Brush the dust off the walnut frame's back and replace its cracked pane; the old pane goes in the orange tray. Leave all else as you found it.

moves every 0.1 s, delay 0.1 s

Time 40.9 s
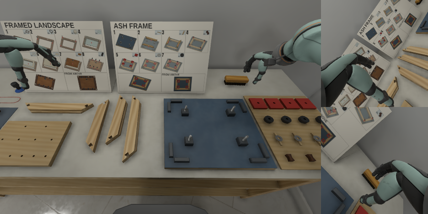C551 R583582353501600502493498600053t513506605i518572605m504572605e623547265 L419558323500600500471500404080t513510603i518411604m503411605e367532244 E500541

R479490449498492501500
R483491459498494501500
R488494471498496501500
R493497484498497501500
R497498494
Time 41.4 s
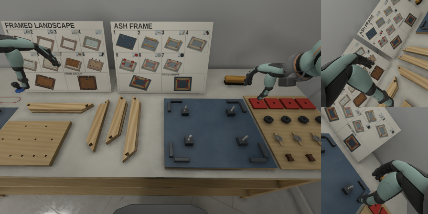C551 R573578329500600501481499598053t513506605i518572605m504572605e628537251 L419558323500600500471500404080t513510603i518411604m503411605e367532245 E500541

hold
R500499499500500500500
hold
hold
B500502500
B500506500
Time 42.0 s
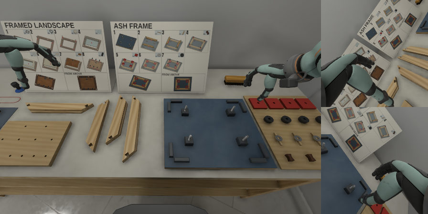C551 R572578328500600500480500598053t513506605i518572605m504572605e628537250 L419558323500600500471500404080t513510603i518411604m503411605e367532245 E500541

B499512500
B499518500
B499524499
R497497498 B499530499
B498535500
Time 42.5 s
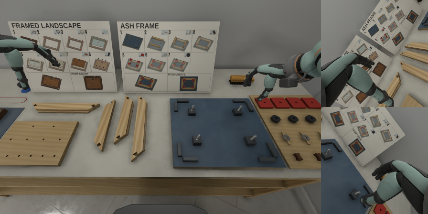C551 R572578328500600500480500598053t513506605i518572605m504572605e629537251 L419558323500600500471500404080t513510603i518411604m503411605e368532244 E500541

B498540500
B498545499
B498549499
B498553499
B497558499
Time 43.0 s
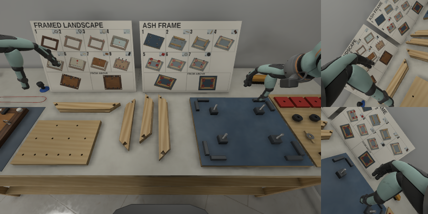C551 R572578328500600500480500598053t513506605i518572605m504572605e628537250 L419558323500600500471500404080t513510603i518411604m503411605e367532245 E500541

B497561499
B497564499
B497567499
B497569499
B497570499
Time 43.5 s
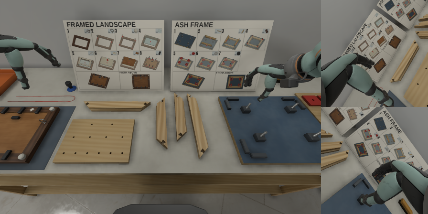C551 R572578328500600500480500598053t513506605i518572605m504572605e632537250 L419558323500600500471500404080t513510603i518411604m503411605e371532245 E500541

B496572499
B496573499
B497572499
B497572499
B497572499
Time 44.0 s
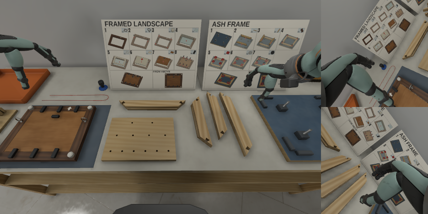C551 R572578328500600500480500598053t513506605i518572605m504572605e628537250 L419558323500600500471500404080t513510603i518411604m503411605e368532245 E500541

B497571499
B497569499
B497567499
B497564499
B497561499
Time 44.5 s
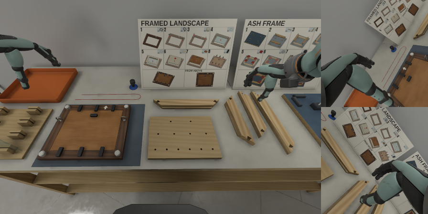C551 R573578328500600500480500598053t513506605i518572605m504572605e632537250 L419558323500600500471500404080t513510603i518411604m503411605e371532245 E500541

B497557500
B497554500
B498550499
B498545499
B498540499
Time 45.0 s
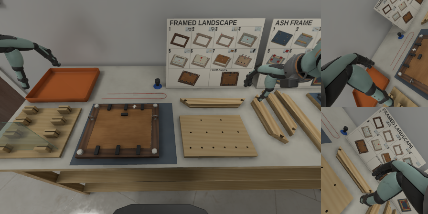C551 R573578328500600500480500598053t513506605i518572605m504572605e631537251 L419558323500600500471500404080t513510603i518411604m503411605e371532245 E500541

B498536499
B499530500
B499524500
B499519500
B499513500
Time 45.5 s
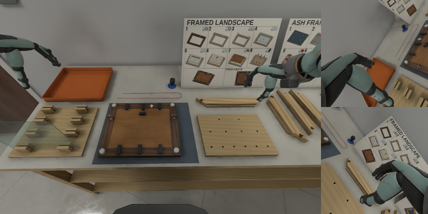C551 R573578328500600500480500598053t513506605i518572605m504572605e630537250 L419558323500600500471500404080t513510603i518411604m503411605e369532245 E500541

R502499499 B500507500
hold
hold
hold
hold
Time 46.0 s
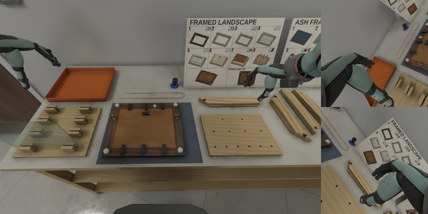C551 R572578328500600500480500598053t513506605i518572605m504572605e628537250 L419558323500600500471500404080t513510603i518411604m503411605e367532245 E500541

hold
R491500500500497500500t500501500i500498500m500498500
R482502501500493500500t500507500i500492500m500492500
R471504503500488500500t500511500i500488500m500488500
R461506505500484500500t500510500i500488500m500488500
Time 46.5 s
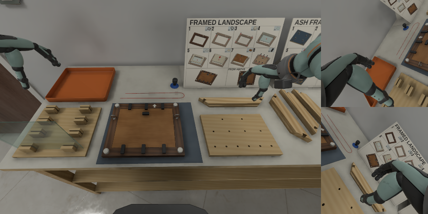C551 R567579329500600500473500596045t513510605i518567605m504567605e628539253 L419558323500600500471500404080t513510603i518411604m503411605e367532245 E500541

R454506506500481500500t500510500i500495500m499495500
R451507505500480501500t500504500i500495500m499495500
R451507505501480501500t500504500m500497500
R452507505501481500500t500505499i500496499m500497499
R452507505500480500500t501516495i499490497m500494498
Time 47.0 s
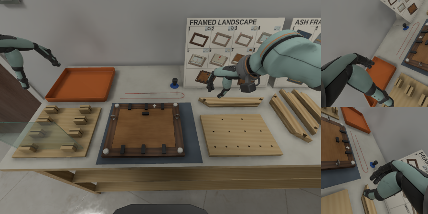C551 R544583332500600500443500582025t513520605i518557606m503557605e619550272 L419558323500600500471500404080t513510603i518411604m503411605e367532244 E500541

R452507505500480501500t500501500i500499500m500499500
R452507505501480501500i500503501m500501501
R452507505501480501500t499494502
R452507505500481501500
R452507506501481501500t500499500
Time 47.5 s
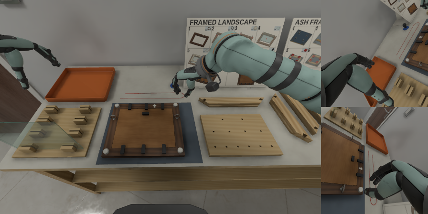C551 R514588335500600499415500552020t513524605i518556605m503555605e601559290 L419558323500600500471500404080t513510603i518411604m503411605e368532244 E500541

R452507506501480500500
R452507506501480500500
R452507506501481501500
R454508505500482501500
R457511504500484501500
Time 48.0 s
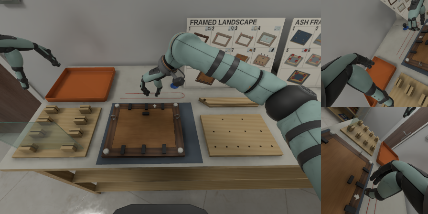C551 R490592339500600500402501520020t513523605i518556605m503555605e575563300 L419558323500600500471500404080t513510603i518411604m503411605e368532244 E500541

R460515503501487501500
R466519502501492501500
R472521501501496501500
R480519500
R487514500
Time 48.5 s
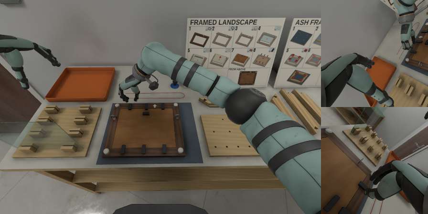C551 R468603340500600499400500498021t513523605i518556605m503555605e551567302 L419558323500600500471500404080t513510603i518411604m503411605e368532244 E500541

R495507499
R500501499
hold
hold
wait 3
R502498499
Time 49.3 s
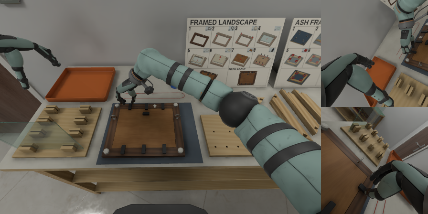C551 R465606340500600500400500499021t513523605i518556605m503555605e547569301 L419558323500600500471500404080t513510603i518411604m503411605e368532244 E500541

hold
hold
hold
R502506499
R502514499
R502516499500500499500
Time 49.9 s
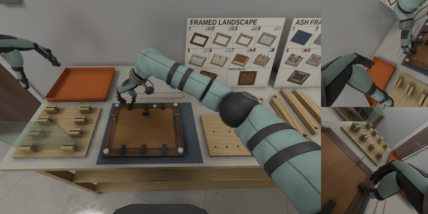C551 R465607341500600500400500499021t513523605i518556605m503555605e548570301 L419558323500600500471500404080t513510603i518411604m503411605e368532244 E500541

R502512499
R501506498501500500500
hold
hold
Rm500501500
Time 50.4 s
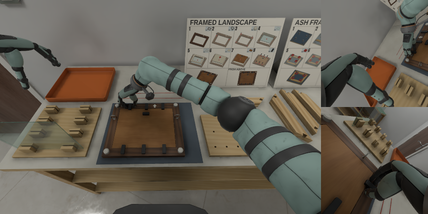C551 R465613341500600500400500499021t512522604i518556605m503555605e547572300 L419558323500600500471500404080t513510603i518411604m503411605e368532244 E500541

Rt501503500i500498500m500497500
R501500499t501505500i500495500m500495500
R502499499
R501499499t501506500i500495500m500496500
R501499499500503500500t501508498i500496499m500498499
R501498499500520500500t503523490i499486494m500493496
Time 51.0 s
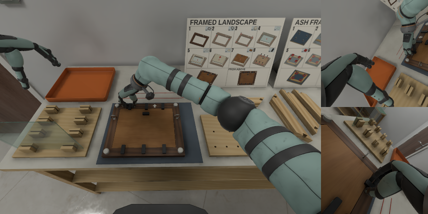C551 R465613341501600500400501499013t513526605i518551605m503551605e547572300 L419558323500600500471500404080t513510603i518411604m503411605e368532244 E500541

R501498499500538500500t505533482i499479489m501488494
R501498499500545501500t504530484i499481490
R501498499500547501500t504530484i499479490m501488495e504497501
R500498499500547500500t503529485
R500498499500547500500t503527486i498482491
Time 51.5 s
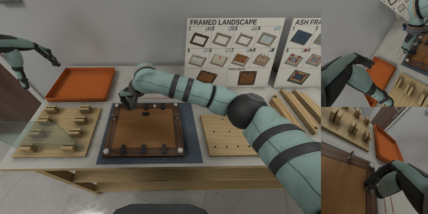C551 R465613341501600500420501560007t513530603i519549605m504550605e553571301 L419558323500600500471500404080t513510603i518411604m503411605e368532244 E500541

R500498499501547500500t503524489i497485493m499489495
R500498499501547500500t503520491i499487494m499491496
R501498499500548500500t501518492i502488495m500494497
R501498499500542499500t500517494i502488496m501495498
R501498498501516499500t499515494
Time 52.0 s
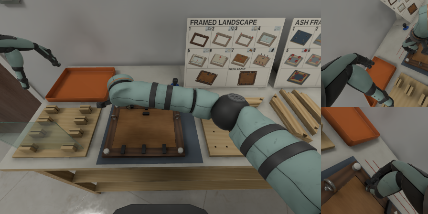C551 R465613341499600499497501600007t514530604i516550605m503548605e540570299 L419558323500600500471500404080t513510603i518411604m503411605e368532244 E500541

R501498498501491499500i500489496
R501499498500487499500t500515494i500490496
Rt500514495i500491496
Rt500516494i500489496
Rt501518493i499488495m500493497
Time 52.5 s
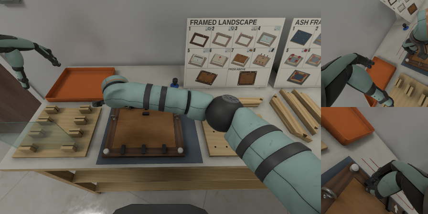C551 R465613341500600500501500600008t513529604i518549605m503549605e538570298 L419558323500600500471500404080t513510603i518411604m503411605e368532244 E500541

Rt501519492
hold
Rt500510497i500494498m501496498
Rt500499500i501500500m501500500
Rt500499500i501501500m500501500
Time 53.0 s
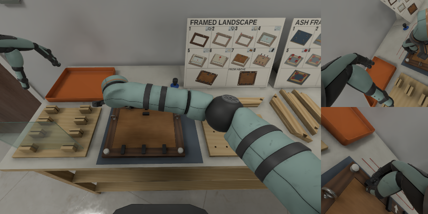C551 R465613341500600500501500600008t513529604i517549605m503550605e538570298 L419558323500600500471500404080t513510603i518411604m503411605e368532244 E500541

R501498499t500499500i500501500m500501500
Rt500498500i500502500m500502500
Rt500497500i500503500m500503500
Rt500497500
Ri500502500m500503500
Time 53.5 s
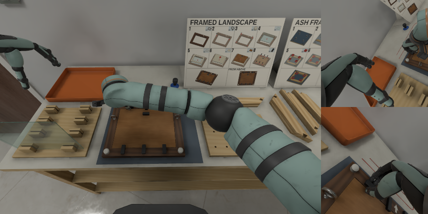C551 R465613341500600500501500600014t513526604i518552605m503553605e538570299 L419558323500600500471500404080t513510603i518411604m503411605e368532244 E500541

Ri500502500
hold
R501494499
R501486499
R504482499500494500500t500499501
R508483499500484500500
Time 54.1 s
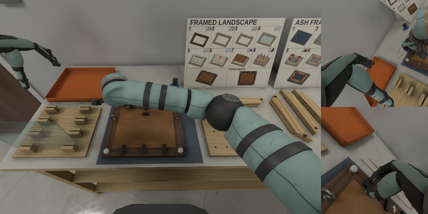C551 R465610341500600500501500600019t513524604i518555605m503556605e538569299 L419558323500600500471500404080t513510603i518411604m503411605e368532244 E500541

R512488498500474500500
R514494499499466500500
R516499499499463500500
R516501499500462501500
R516501499500461501500
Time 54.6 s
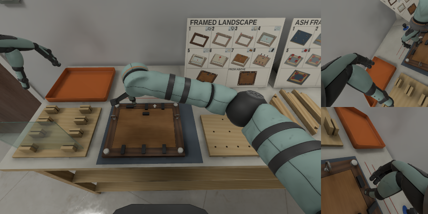C551 R471606341501600500452501588020t512523605i518555605m503556605e554569301 L419558323500600500471500404080t513510603i518411604m503411605e368532244 E500541

R516500499499461500500
R516500499499462500500
R516501499499462501500
R515503499500464501500
R513506499500467501500
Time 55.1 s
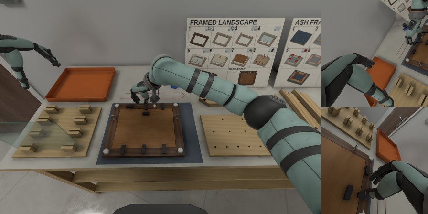C551 R478607341501600500408501540020t512523605i518555605m503556605e565572300 L419558323500600500471500404080t513510603i518411604m503411605e368532244 E500541

R510509499499476500500
R505512499499489500500
R502511499
hold
hold
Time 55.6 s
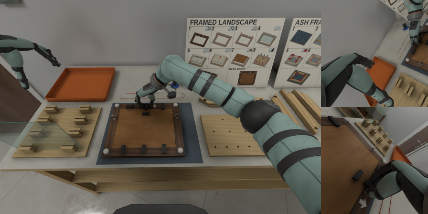C551 R483612341500600500400500499020t512523605i518555605m503556605e564575299 L419558323500600500471500404080t513510603i518411604m503411605e368532244 E500541

hold
Rt500507500i500496501m500495500
hold
Ri500495500m500495500
Rt501506498i500496498m500498499
Rt501511496i499493497m500496498
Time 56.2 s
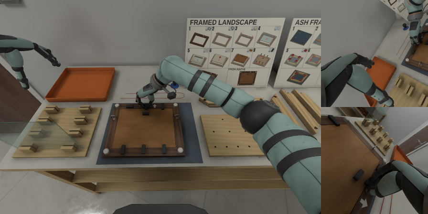C551 R483613341500600500400500499011t513528605i518551605m503551606e563575299 L419558323500600500471500404080t513510603i518411604m503411605e368532244 E500541

Rt501513496i499493498m500496498
R501498499501511500500t501515495i499491497m500495498
R500498499501530500500t502521491i500487495m500492497
R500498499500542500500t503520492m500492497
R500498499500546500500t502518493i499489496m501494497
R500498499500547501500t502516494i499490496e499500500
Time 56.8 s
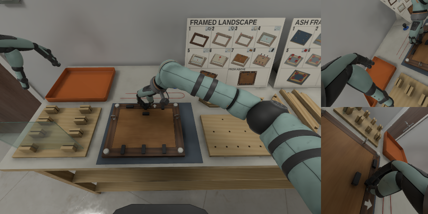C551 R483613341501600500407501536008t512530604i518550605m503551605e569574299 L419558323500600500471500404080t513510603i518411604m503411605e368532244 E500541

R500498499500547501500t502515495i499491497m501494498
R500499499500547500500t502514495i500492497m500495498
R500499499501547500500
R501499500501547500500t501513495
R501499500500547499500i499493497
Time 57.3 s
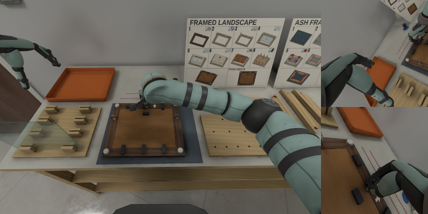C551 R483613341500600499461501592008t513530604i518550605m504551605e562574300 L419558323500600500471500404080t513510603i518411604m503411605e368532244 E500541

R501499499500531499500
R500498498500501499500t502516494i499492497
R501498498500486499500t502519492i499489496m500493497
Rt503521492i499487496
Rt503521491i500487495
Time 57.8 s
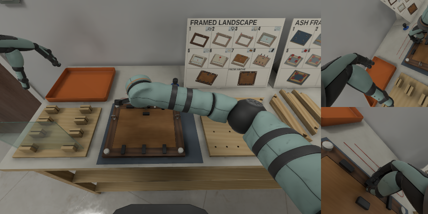C551 R483613341500600500503500600008t512530604i517550605m503551605e555575300 L419558323500600500471500404080t513510603i518411604m503411605e368532245 E500541

Rt502520492
Rt502518492i500488495
Rt501510497i499494498m500496499
Rt500501500i499500500m500499500
Rt500499500i499501500m500501500
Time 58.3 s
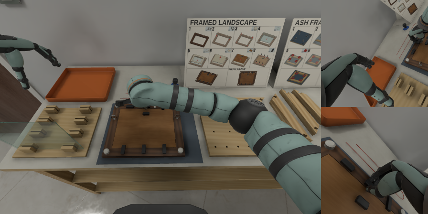C551 R483613341500600500501500600008t513530604i518550605m503551605e556575300 L419558323500600500471500404080t513510603i518411604m503411605e368532244 E500541

Rt500499500i500502500m500502500
Rt500499500i500502500m500503500
Rt500498500i500503500m500503500
Rt500497500i500503500m500503500
Rt500496500
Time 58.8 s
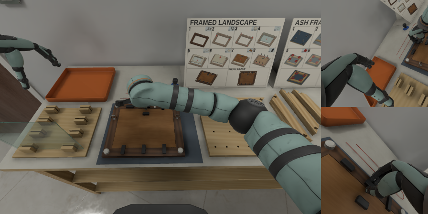C551 R483613341500600500501500600014t512527605i518553605m503554605e555575300 L419558323500600500471500404080t513510603i518411604m503411605e368532244 E500541

hold
hold
R501494499
R501487499
R503482499500494500500
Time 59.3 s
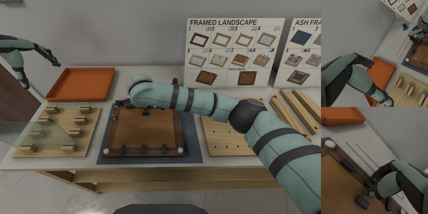C551 R483612341500600500501500600020t512523605i518555605m503556605e555574300 L419558323500600500471500404080t513510603i518411604m503411605e368532244 E500541

R508483499500483500500
R512488499500473500500
R515495499500467500500
R516499499500463501500
R516501499499462501500
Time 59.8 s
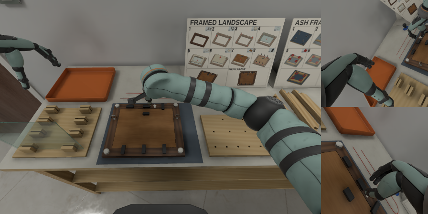C551 R486606341501600500471500596020t512523605i518556605m503556605e567573300 L419558323500600500471500404080t513510603i518411604m503411605e368532244 E500541

R516500499499462500500
R516500499500461500500
R516501499500461501500
R516500499499462501500
R515502500499464501500
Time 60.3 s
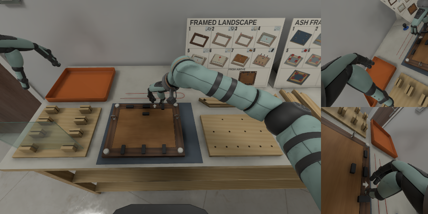C551 R495607341501600501411501546020t512523605i518556605m503556605e579574297 L419558323500600500471500404080t513510603i518411604m503411605e368532244 E500541

R514506500500467500500
R510510499500477500500
R505513498500489500500
R502510498
R501504499
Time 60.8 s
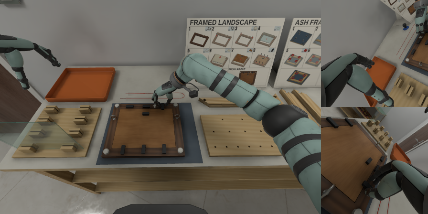C551 R500610341500600500400500500020t512523605i518556605m503556605e578576296 L419558323500600500471500404080t513510603i518411604m503411605e368532244 E500541

hold
hold
hold
Rt500506500i500495500m500495500
hold
Ri500495500m500494500
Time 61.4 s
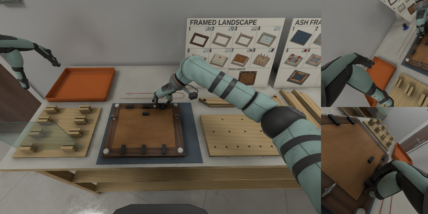C551 R500613341501600500400501499015t512526605i518553605m503553606e578577296 L419558323500600500471500404080t513510603i518411604m503411605e368532244 E500541

Rt501509497i500495498m501497498
Rt502520492i499488495m501494497
Rt502517493i500490496
Rt503522491i499486495m500493497
Rt503527487i499483492m500491496
R500498499500511500500i499482492
R500498499500530500500i501483493m500491496e513504494
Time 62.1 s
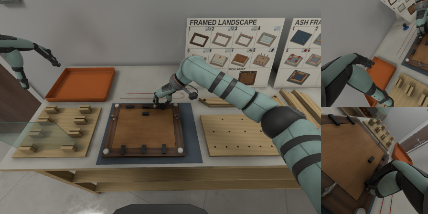C551 R500613341500600500400500499008t513530604i517550605m504551605e578577296 L419558323500600500471500404080t513510603i518411604m503411605e368532244 E500541

R501498499500542500500t503525489m500492497
R501498499500546500500t503523489i502484493m501493497
R500499499500547501500t502521491i500486494m501493497e502502499
R500499499501547501500t502518493i500488496m501494498
R500499499500547500500t501516494i501489496m500495498
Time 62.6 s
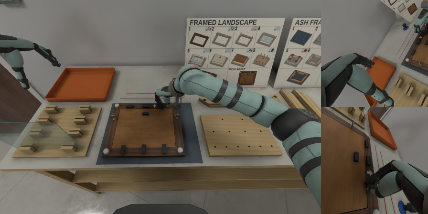C551 R500613341501600499425501567007t513530604i516550605m504550605e583577294 L419558323500600500471500404080t513510603i518411604m503411605e368532244 E500541

R501499500500547500500t501515495i501490497
R501499500500547499500t501513495i500491497m500495498
R500499499500547499500t501513496i500492497m500496498
R500498499501530499500t500512496
R501499499501501499500i500493497
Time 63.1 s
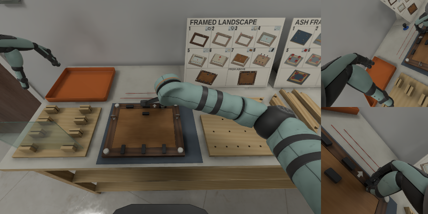C551 R500612342499600499505501600008t513530604i518550605m503551605e571578297 L419558323500600500471500404080t513510603i518411604m503411605e368532244 E500541

R501499498500487499500t501512496
R502498498500491499500t502513495i499493497
Rt502515494i499491497m500494498
Rt502517493i499490496m500494497
Rt502520492i499487495m501493497
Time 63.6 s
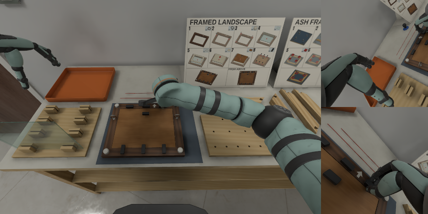C551 R500612341500600500501500600008t513530604i518550605m503551605e572578297 L419558323500600500471500404080t513510603i518411604m503411605e368532244 E500541

Rt501510497i500493498m500496499
Rt500499500i501500500m500500501
Rt500499500i500501500m500501500
Rt500499500i500502500m500502500
Rt500498500i500502500m500502499
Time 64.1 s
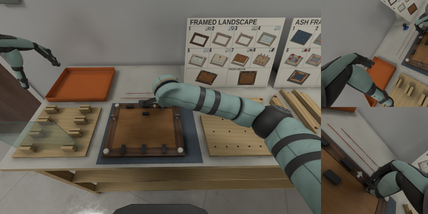C551 R500612341501600500501500600011t512528604i518551605m503552606e572578297 L419558323500600500471500404080t513510603i518411604m503411605e368532244 E500541

Rt500497500i500503500m500503500
Rm500503500
Rt500497500m500502500
hold
Ri500501500
R501496499
